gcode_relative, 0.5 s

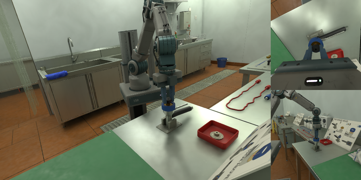R 547 -9 915, 0 -1 -100, -10 100 -1, 25. Base. Camera 1093 -266 1205, -91 20 -36, 26 96 -11

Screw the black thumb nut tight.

G91 G1 X-0.3 Y-0.5 Z0.6 A0.2 B0.1 C-14.5 S0.2
